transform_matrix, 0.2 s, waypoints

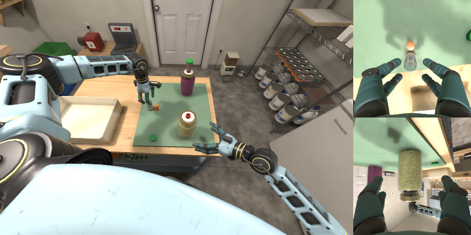R 363 -20 936, 30 84 -45, -94 34 0, 112, tips 19 -66 131, 19 66 131, -19 66 131, -19 -66 131. L 488 340 913, -1 0 -100, -98 -18 1, 42, tips 19 29 131, 19 -29 131, -19 -29 131, -19 29 131. Base. Head 21 57. Camera 118 25 1429, 50 19 -84, 35 -94 0
right matrix: -0.150 -0.941 0.302 0.363 -0.426 0.337 0.839 -0.020 -0.892 -0.002 -0.452 0.936; gripper: 0.112; thumb: 0.019 -0.066 0.131; index: 0.019 0.066 0.131; middle: -0.019 0.066 0.131; ring: -0.019 -0.066 0.131
left matrix: 0.181 -0.984 -0.009 0.488 -0.984 -0.181 0.001 0.340 -0.003 0.009 -1.000 0.913; gripper: 0.042; thumb: 0.019 0.029 0.131; index: 0.019 -0.029 0.131; middle: -0.019 -0.029 0.131; ring: -0.019 0.029 0.131
base: 0.000 0.000 0.000
head: 0.359 1.001

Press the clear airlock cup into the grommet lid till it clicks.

right matrix: -0.152 -0.942 0.298 0.363 -0.425 0.335 0.841 -0.020 -0.892 0.001 -0.452 0.936; index: 0.019 0.067 0.131; middle: -0.019 0.067 0.131; ring: -0.019 -0.065 0.131
left matrix: 0.181 -0.984 -0.004 0.490 -0.984 -0.181 0.005 0.345 -0.006 0.003 -1.000 0.910; thumb: 0.019 0.028 0.131; index: 0.019 -0.030 0.131; ring: -0.019 0.030 0.131
base: 0.000 -0.001 0.000
